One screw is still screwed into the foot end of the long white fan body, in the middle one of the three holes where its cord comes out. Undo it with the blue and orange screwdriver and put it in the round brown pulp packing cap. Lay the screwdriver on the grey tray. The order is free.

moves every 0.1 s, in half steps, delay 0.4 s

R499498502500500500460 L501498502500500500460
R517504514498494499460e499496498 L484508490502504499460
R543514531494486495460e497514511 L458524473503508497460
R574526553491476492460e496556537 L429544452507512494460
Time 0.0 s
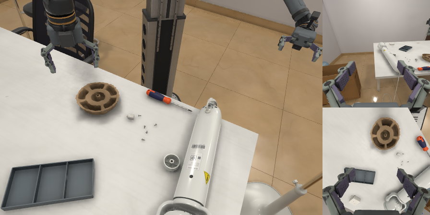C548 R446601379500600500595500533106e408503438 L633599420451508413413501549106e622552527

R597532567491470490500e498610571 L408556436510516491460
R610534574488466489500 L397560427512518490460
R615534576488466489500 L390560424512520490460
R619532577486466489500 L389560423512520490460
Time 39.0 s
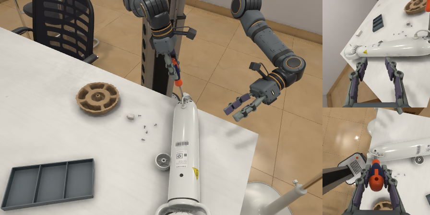C548 R523615402538592493466507406030e481588480 L570622365424548456484552584050e589579466

hold
hold
hold
R501500502498496501500
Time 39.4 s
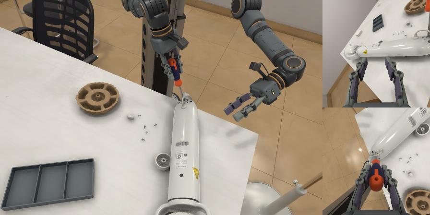C548 R522615401538592493426525437030e479588480 L570622365424548455484552584050e589579466

R502504501496490501500
hold
R502502501
hold
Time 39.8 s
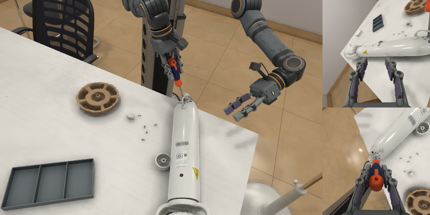C548 R523615402538592493426526438030e480588480 L570622365424548455484552584050e589579466

hold
hold
R499500504490478501500
R499500502474438504500
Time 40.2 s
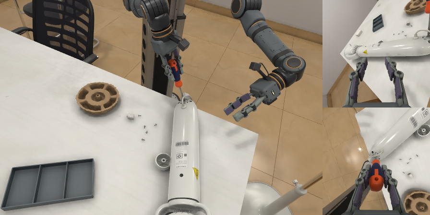C548 R523616401537593493429524434030e481588480 L570622365424548455484552584050e589579466

R497502503458398506500
R497502503448374509500
R497502503447368510500
R499502504445366512500
R499502504445366512500
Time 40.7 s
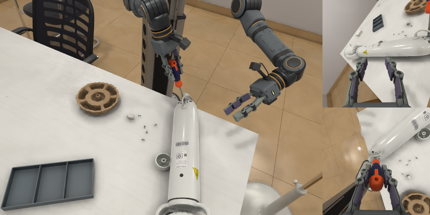C548 R523616402538592493436521426030e480587481 L570622365424548455484552584050e589579466

R499502504445366512500
R499502504445366512500
R502500506446366514500
R501500504446364514500
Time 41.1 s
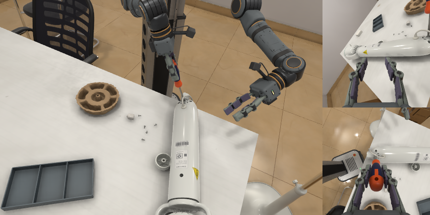C548 R523616402539592493500492400030e478588480 L570622365424548455484552584050e589579466

R499502504446364514500
R497502505445364512500
R496504507445366512500
R496504507445366512500
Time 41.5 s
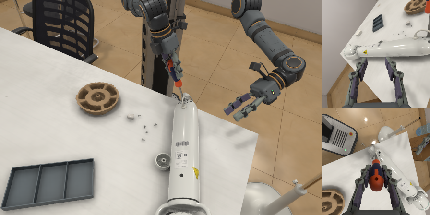C548 R523616402539592493567466434030e479587481 L570622365424548455484552584050e589579466

R495504506445366512500
R497502503446364514500
R496502499448364514500
R496502499448364514500
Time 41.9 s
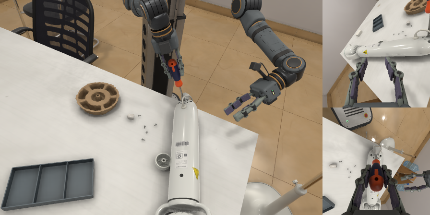C548 R523616402538592493592462510030e480587482 L570622365424548455484552584050e589579466

R497504503446366514500
R494504502445366512500
R494504502445366512500
R496502499446364514500
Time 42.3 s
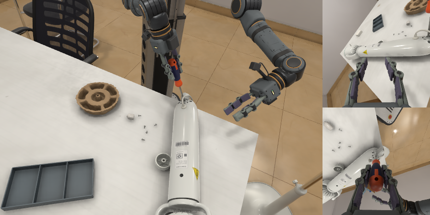C548 R522616403539592492559482579030e479587482 L570622365424548455484552584050e589579466

R498502499446364514500
R498502499446366514500
R496502499445366512500
R498502499445366512500
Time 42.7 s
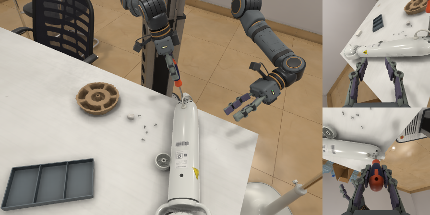C548 R522616403539592492488513598030e477587481 L570622365424548455484552584050e589579466

R498502499445366512500
R498502501453388512500
R499502502469428509500
hold
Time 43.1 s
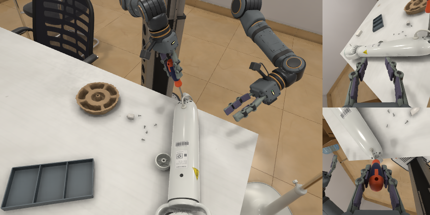C548 R522616402539592493425536556030e477588480 L570622365424548455484552584050e589579466

hold
R499502502
hold
hold
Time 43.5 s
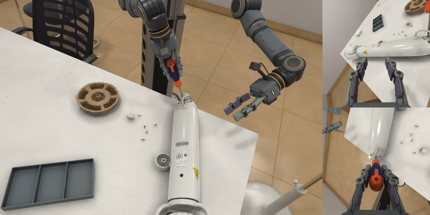C548 R522616402539592493408538489030e476588480 L570622365424548455484552584050e589579466

R501498502
R502494501
R501492502
R499490502504508501500
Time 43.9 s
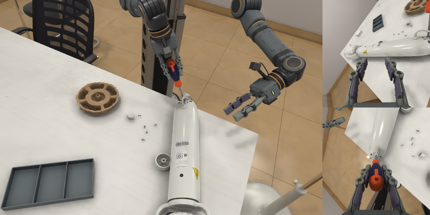C548 R522616402539592493409537484030e477588480 L570622365424548455484552584050e589579466

R496492501518542497500
R497494503534584494500
R495498504547616490500
R499498502553630490500
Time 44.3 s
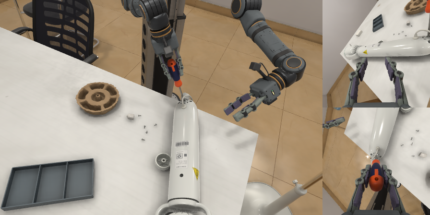C548 R522616402538592493408536484030e479588480 L570622365424548455484552584050e589579466

R499498504555634490500
R499498504555634490500
R500498506555636490500
R502498508553636490500
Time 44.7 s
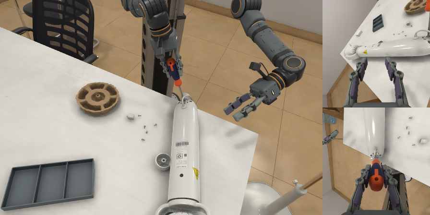C548 R522615402538592493410538522030e479588480 L570622365424548455484552584050e589579466

R502498506555636490500
R501498504555634490500
R501498504555634490500
R501496504555636490500
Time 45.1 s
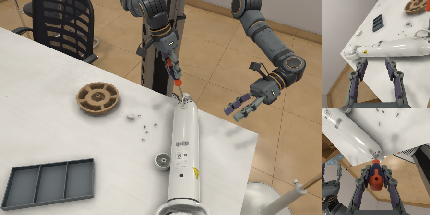C548 R522615402538592493455524586030e478588480 L570622365424548456484552584050e589579466

R503496503555636490500
R503496503555636490500
R502496501555636490500
R502496501555636490500
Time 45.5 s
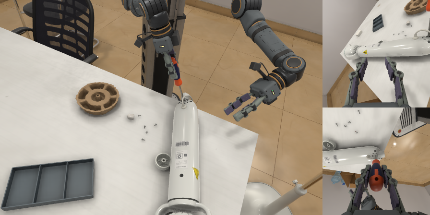C548 R522615403538592493529495596030e479587481 L570622365424548455484552584050e589579466

R502496499555636490500
R501498498555634490500
R501498498555634490500
R499498498555636490500
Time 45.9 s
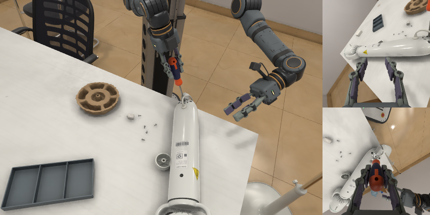C548 R523615403538592493584469544030e481587481 L570622365424548455484552584050e589579466

R502496501553636490500
R501496502553636490500
R501498502553636490500
R498498499555636490500
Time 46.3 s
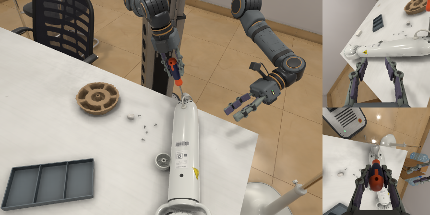C548 R523615402538592494586463464030e481587481 L570622365424548455484552584050e589579466

R497500497555636490500
R493500498555636488500
R494500500555636488500
R495500504551628489500
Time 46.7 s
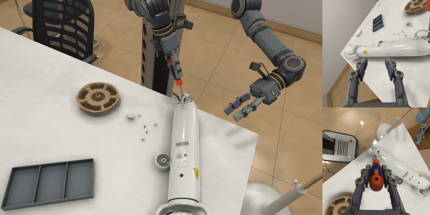C548 R523614402537592493532480407030e482587481 L570622365424548455484552584050e589579466

R499498502538594493500
hold
hold
hold
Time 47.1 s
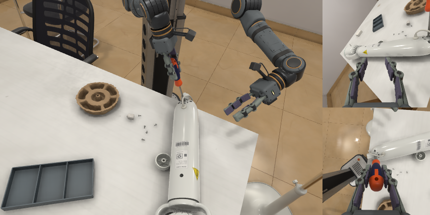C548 R523615401538592493458511410030e479588480 L570622365424548456484552584050e589579466

hold
R499498502500500500500
hold
R501500502500498500500
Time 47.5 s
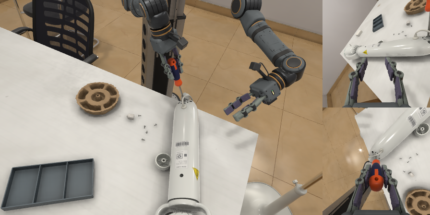C548 R522615402538592493426525437030e479588480 L570622365424548455484552584050e589579466

R502504501498494501500
R504504501496492501500
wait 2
R501502502
hold
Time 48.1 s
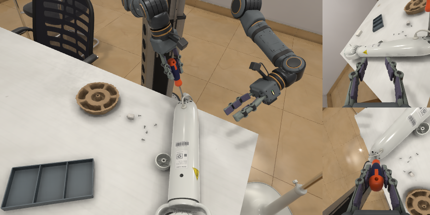C548 R522615402538592493427525437030e479588480 L570622365424548455484552584050e589579466

hold
R499498502498496501500
R501492502497492503500
R500492500497490503500
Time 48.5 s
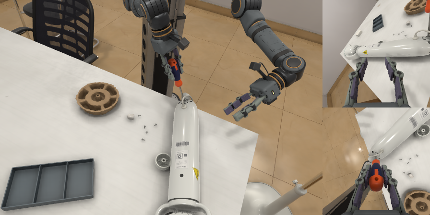C548 R523615402538592493428524435030e480588480 L570622365424548455484552584050e589579466

hold
R500500500
R501504502
R501506502
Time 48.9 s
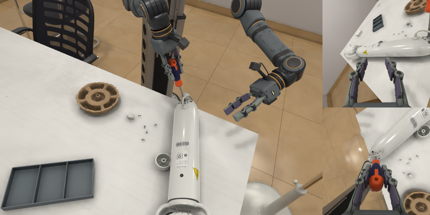C548 R523615402538592493429524433030e480588480 L570622365424548455484552584050e589579466

hold
hold
hold
R499496502498496501500
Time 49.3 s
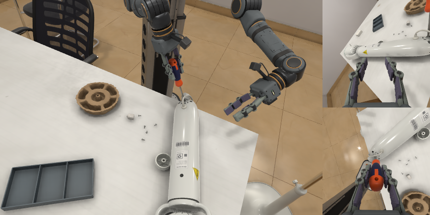C548 R523615401537593494431522431030e481588480 L570622365424548455484552584050e589579466

R498494501496490501500
hold
R498494501
R497500503498498499500
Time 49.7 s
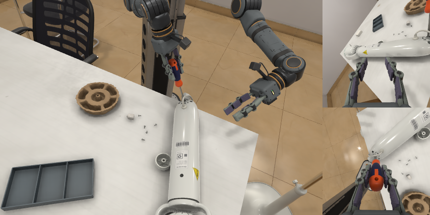C548 R523615401537593493431523431030e481588480 L570622365424548455484552584050e589579466

R499504504
hold
R501502502
hold
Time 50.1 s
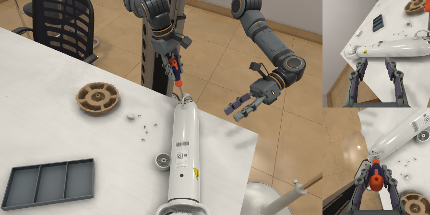C548 R523615401537593494434521427030e481588479 L570622365424548455484552584050e589579466

hold
R498496501498494501500
R499494502496492501500
R499492502496492501500
